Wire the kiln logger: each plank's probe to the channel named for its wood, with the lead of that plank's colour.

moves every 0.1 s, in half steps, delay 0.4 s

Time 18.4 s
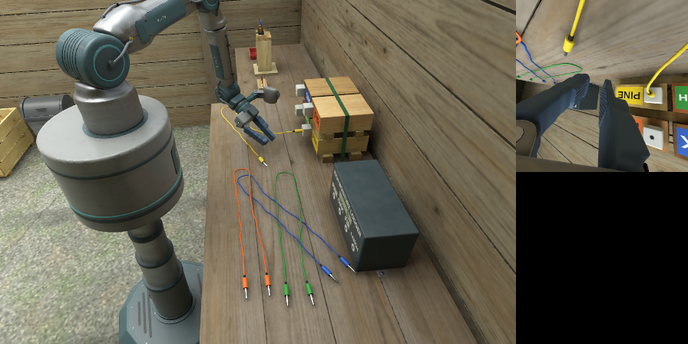C539 R508682518565556449568486572022e453553533

R478504483500524500500
hold
hold
hold
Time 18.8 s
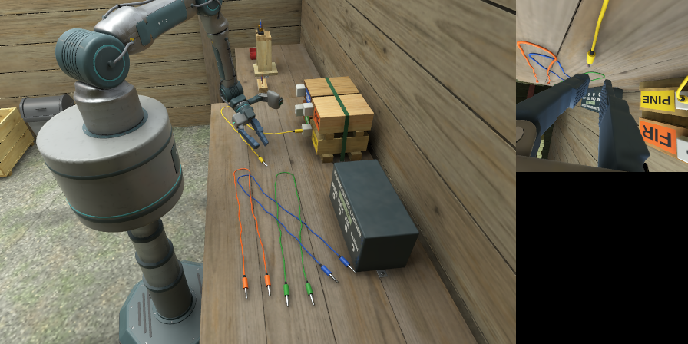C539 R499685512546556431587486547022e454556534

R503522486
R508546476
R506548480
R502534493
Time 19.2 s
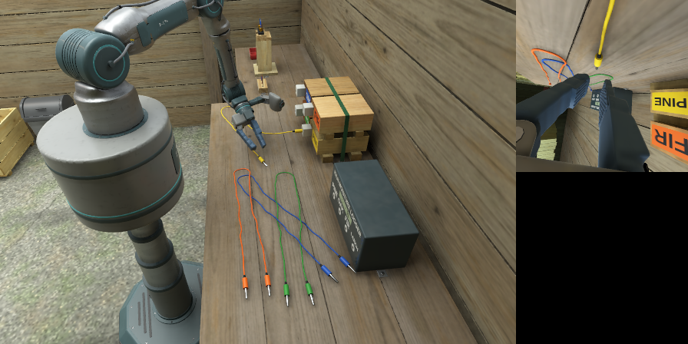C539 R497685511540556428591486540022e454558534

R497520497
R497512497
R499504499
R500502497
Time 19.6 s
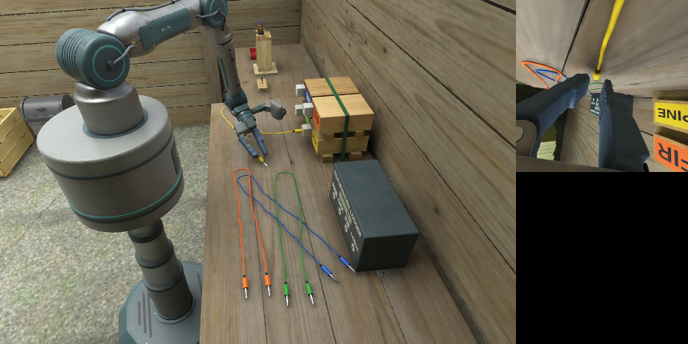C539 R499694508540556428591486540022e457565533

hold
R500498497500500500478
hold
hold
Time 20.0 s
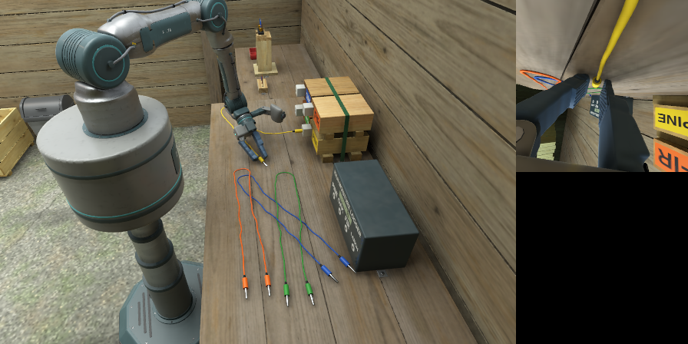C539 R498696508541556428591486540022e457568533

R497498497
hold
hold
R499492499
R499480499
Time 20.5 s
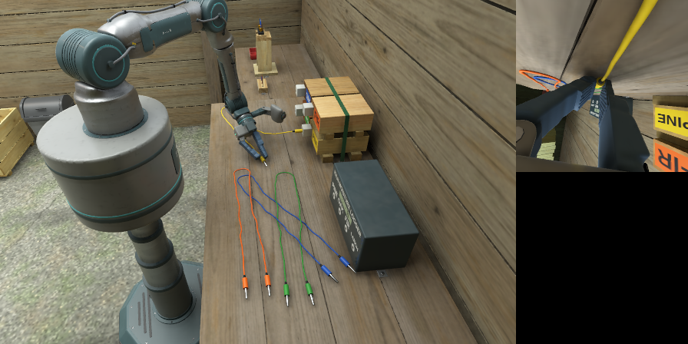C539 R499696508540556428591486540011e457568533

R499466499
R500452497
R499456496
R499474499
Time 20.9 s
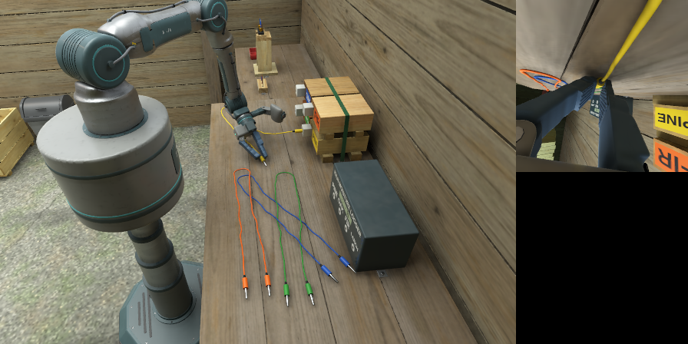C539 R499696508541556428590486540011e457568533

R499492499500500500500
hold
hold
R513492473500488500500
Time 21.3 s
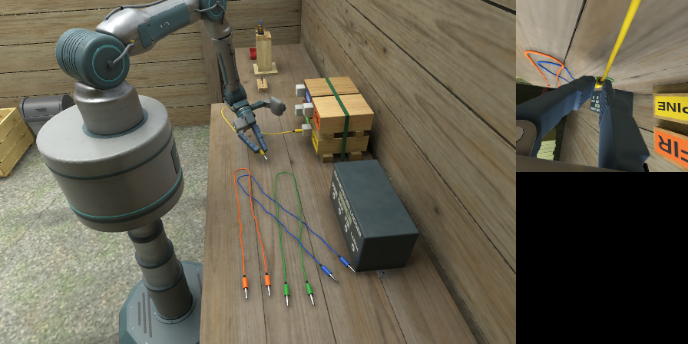C539 R498688508541556428590486540013e456560533

R526486450500474500500
R532482436500466500500
R535482436500464500500
R535482436500464500500
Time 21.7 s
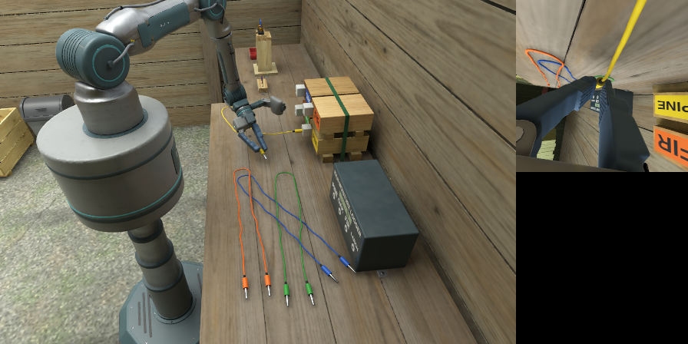C539 R499687508541556428590486541011e456559533

R535482436499464499500
R535482436499464499500
R534482437500464500500
R534482437501464499500
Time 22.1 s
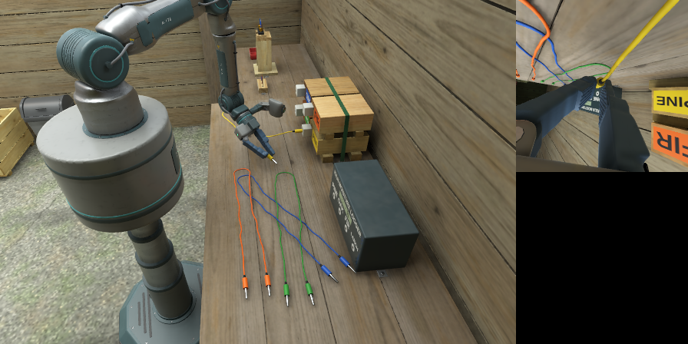C539 R507684495558556441577487562011e462554527

R534482437501464499500
R535482438500464500500
R534482440499464499500
R532484438500464497500
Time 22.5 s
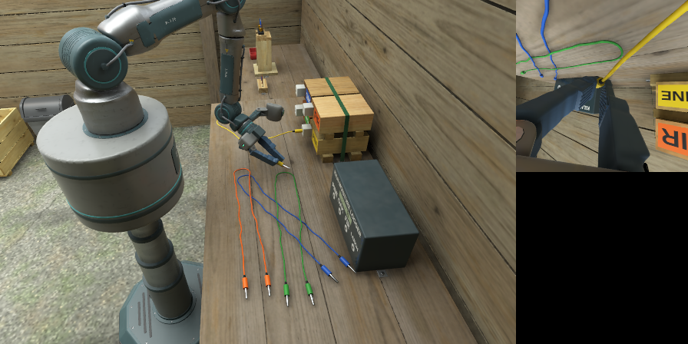C539 R515681481571556458558487581011e473550515

R532484438501464499500
R532482438500464500500
R532480438500464500500
R531482440501464499500
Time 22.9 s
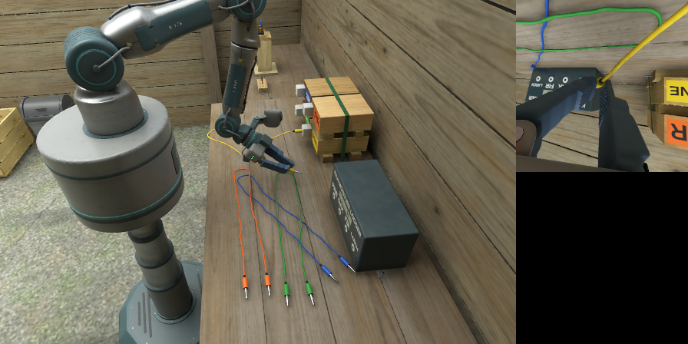C539 R522677468580556478534487593011e486548493

R531482440501464499500
R528482445500466500500
R523486455500472500500
R512490475500484500500
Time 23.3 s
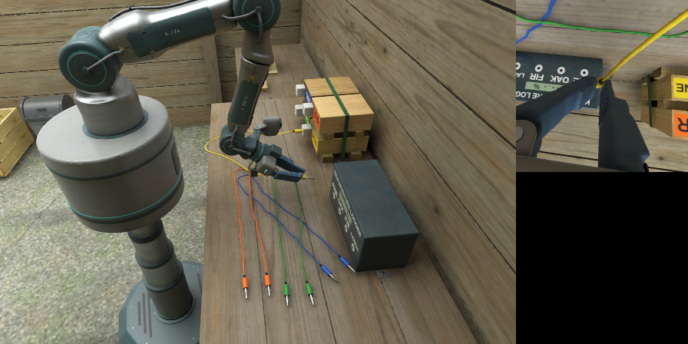C539 R530674455583556500509487599011e495546461

hold
hold
hold
hold
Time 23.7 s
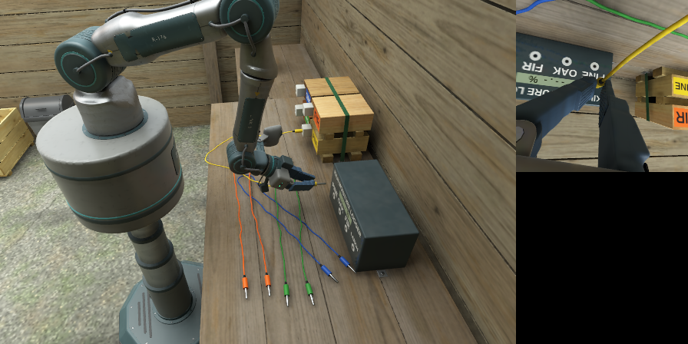C539 R535672444582555518487486598011e492542432

hold
R497498503
R496498504
hold
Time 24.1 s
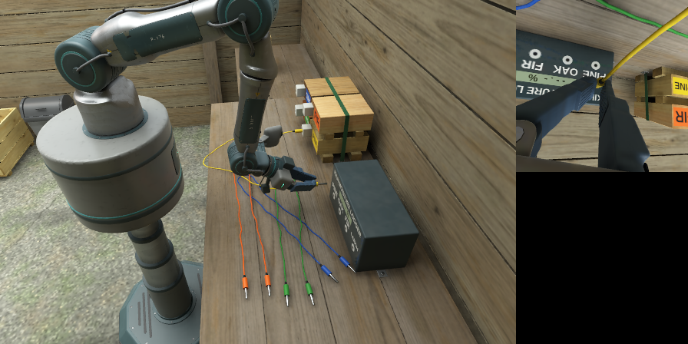C539 R536671444581555519487486598011e492541429

hold
hold
R506524503500498500500
R514552503500496500500
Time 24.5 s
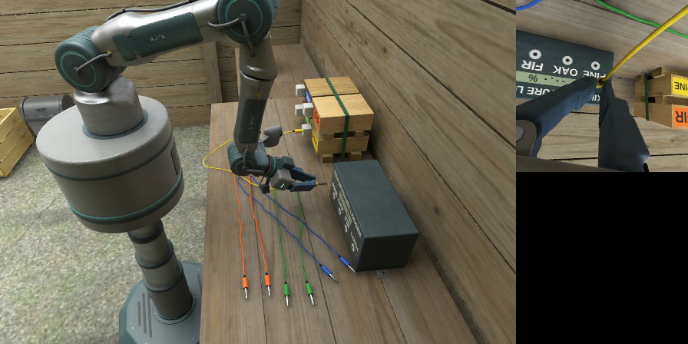C539 R535671444581555519487486598011e492541430

R518566502500496500500
R518560499499496501500
R517534500
R518508502
R523496503500500500500
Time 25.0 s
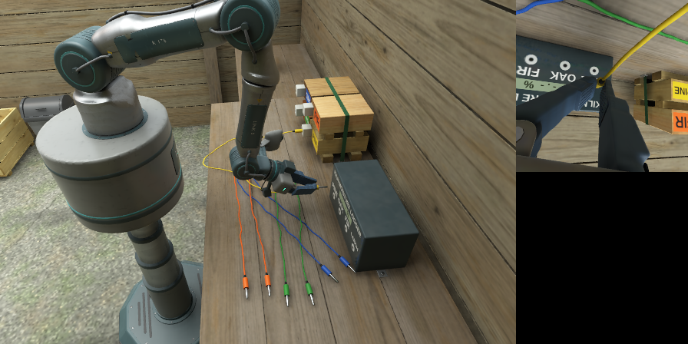C539 R537677445581555520485486598011e493547429

R525496503
R525498503
R527496502
R528496501
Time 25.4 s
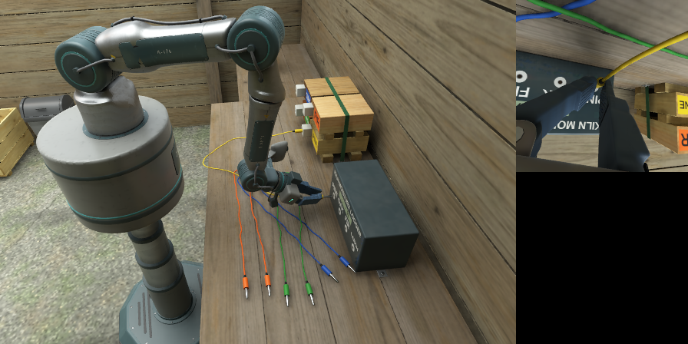C539 R541686445580556521483486598011e495555429

R530496502
R532496502
R535496502
hold
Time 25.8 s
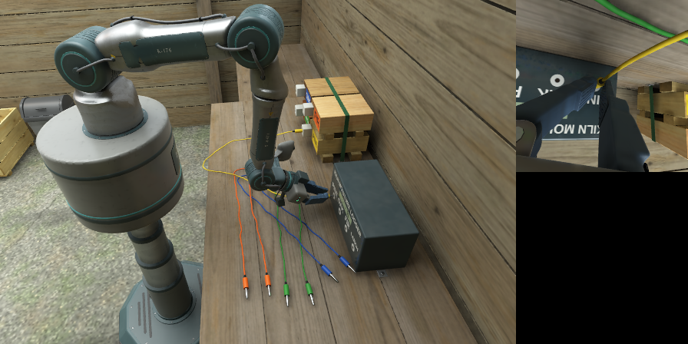C539 R547686445580556522483486598011e495554431

R521496502
hold
hold
hold
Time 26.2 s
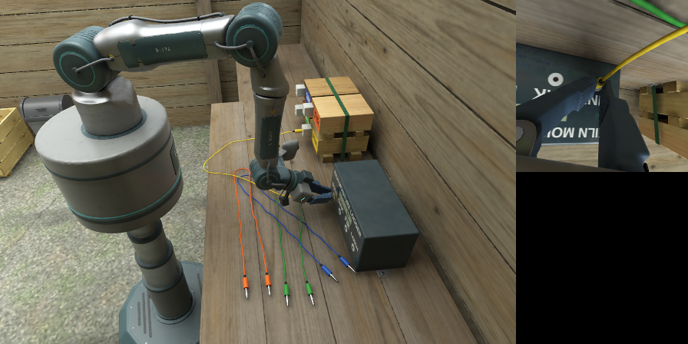C539 R549686445579557522484486598011e495554431

hold
R521496502
hold
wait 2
R508496503
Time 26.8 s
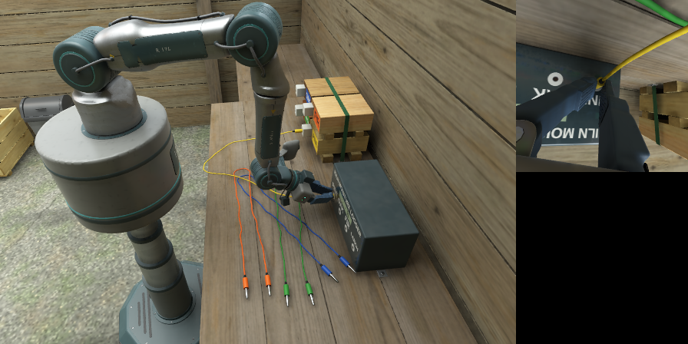C539 R550686445579557522484486598010e495554432

R499496501
R496496501
R496496501500500497511
R499498501
hold
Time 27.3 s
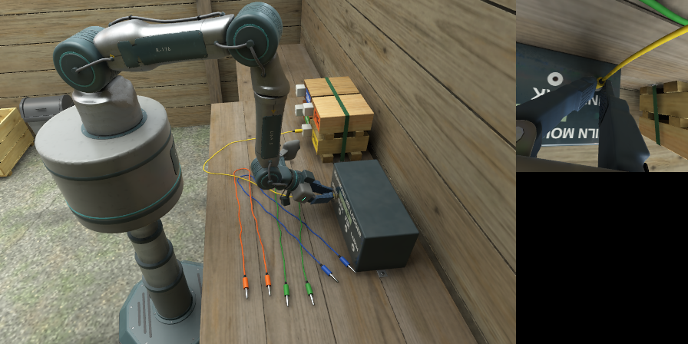C539 R550686445579557521484486598010e495554432

hold
hold
hold
R479476493500502500504
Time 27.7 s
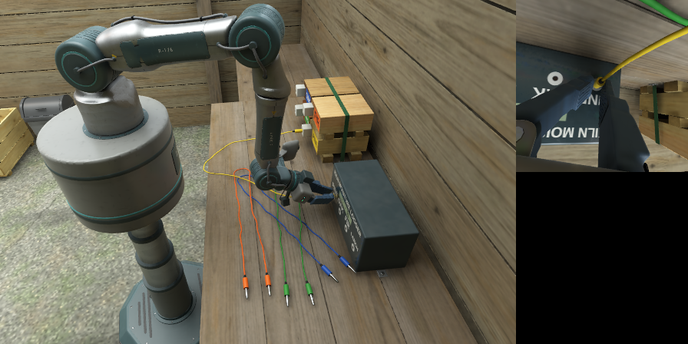C539 R550686445580556521483486598022e495555431

R461458479500506500500
R463464453499520501500
R474486430499532504500
R486502422500536508500
R489508419500536511500
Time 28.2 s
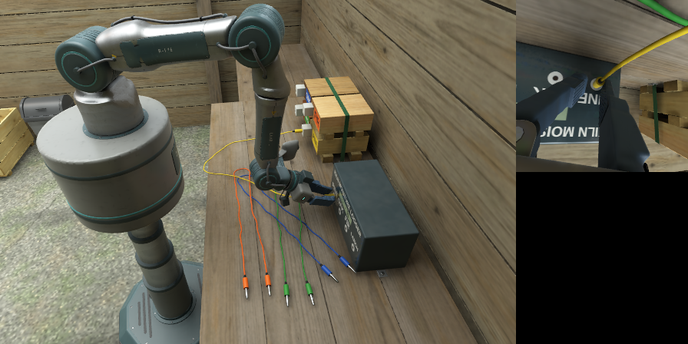C539 R549685445580556521484486598026e495553431

R490506418501538510500
R490506418501538507500
R489506419500538503500
R487506421497538500500
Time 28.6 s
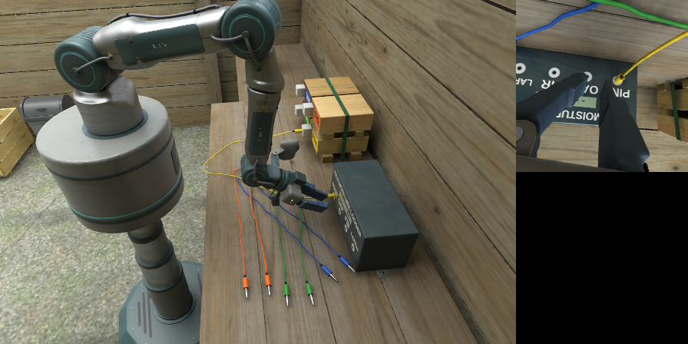C539 R543681432581558506503486599026e493548427

R489504422496538496500
R490502423495538491500
R490504423493538490500
R490504426492538491500
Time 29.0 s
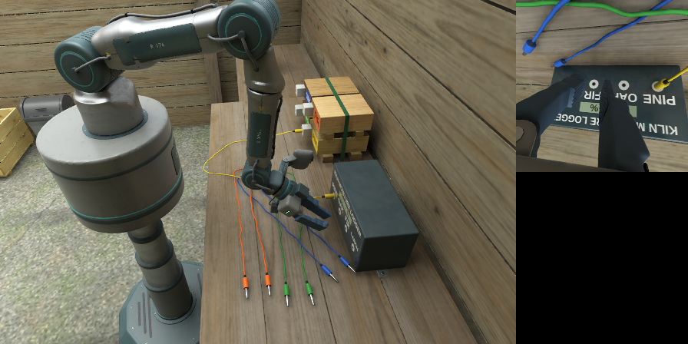C539 R542683414576563485530486594026e492547424

R489502430494536494500
R490502440496530496500
R492500463497518497500
hold
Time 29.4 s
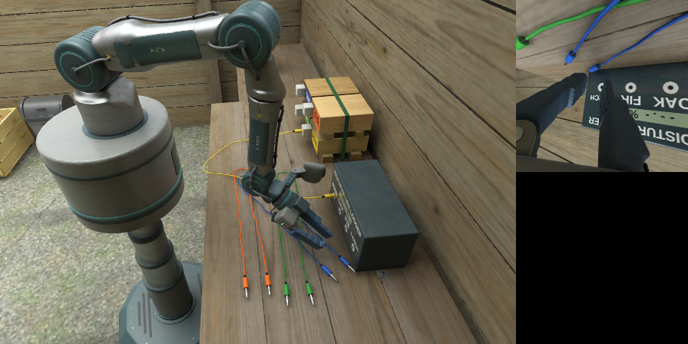C539 R541684397572558463554486583026e492551421

hold
hold
hold
hold
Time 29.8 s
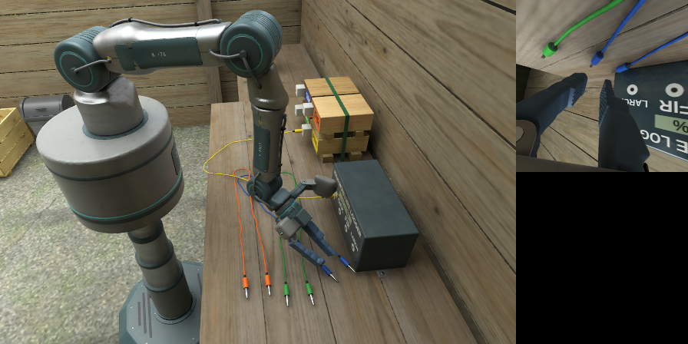C539 R539685385565555447570486570026e492555420

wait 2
R507520493
R516544485500502500500
R513548488
R503536497500500500500
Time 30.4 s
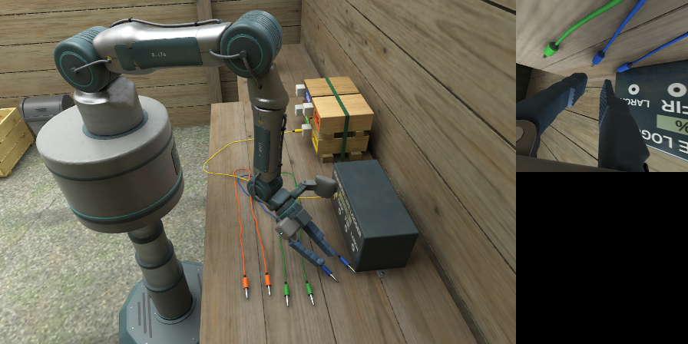C539 R539685385564555446570486570026e492555421

R497520503
R497510503
R499502501
hold
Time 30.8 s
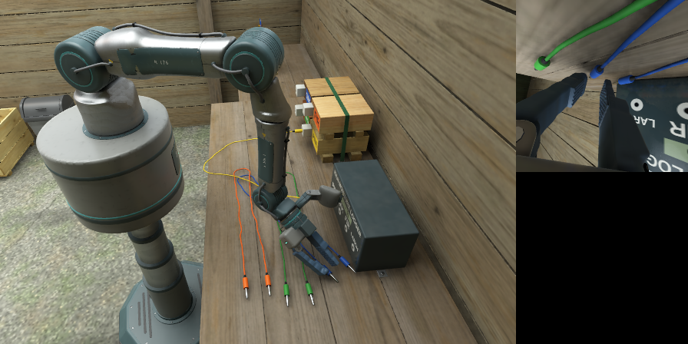C539 R542694382564555446571486569026e493562420

R497500500500500500475
hold
R499500501
hold
R497496503
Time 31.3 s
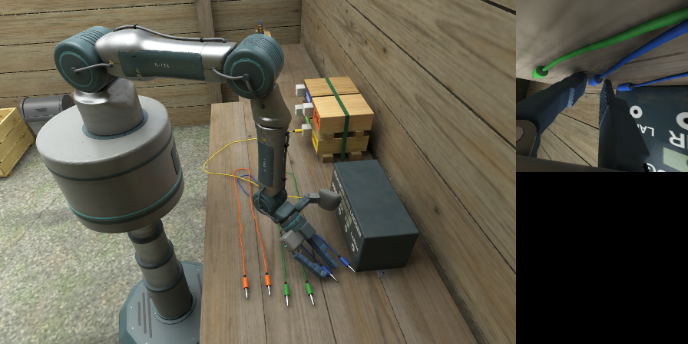C539 R542696382564555446571486570026e493566419

R497486503
R497474503
R497456500
R497450500
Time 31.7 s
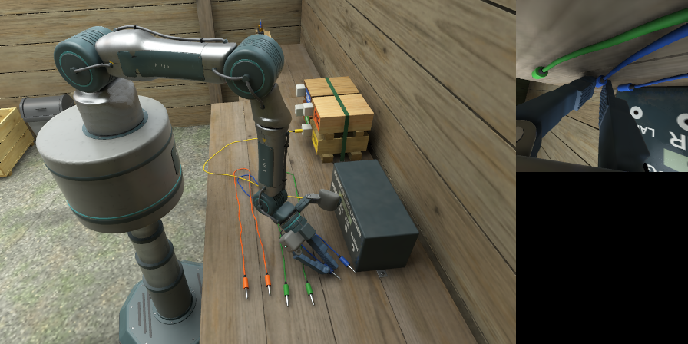C539 R542696382564555446571487570012e493566419

R497464500
hold
R499496501
hold
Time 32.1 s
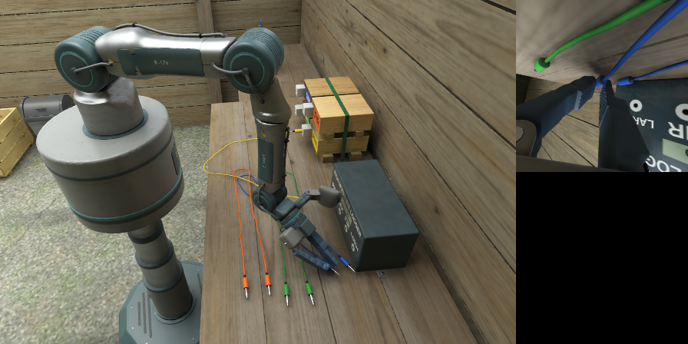C539 R542692383564555446570486570012e493561420

R497494506500498500500
R497488525500484500500
R499480548500470500500
R497476561500464500500
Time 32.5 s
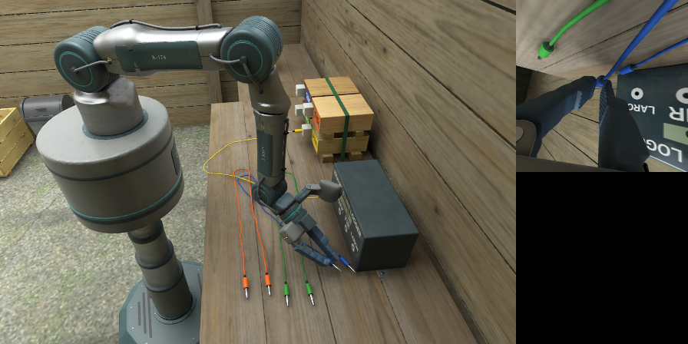C539 R542688382564555446571486570012e492557420

R496476562500464500500
R496478562501462499500
R497478564501462499500
R496476562500462500500
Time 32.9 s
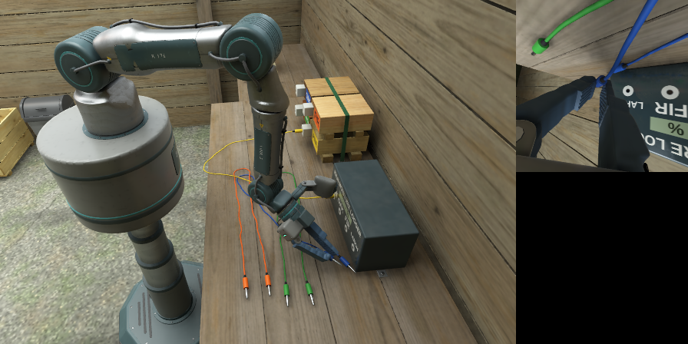C539 R542686387569555453563487577012e492555419

R496476562500462500500
R495476564501460501500
R495476564501460501500
R495476564500462500500
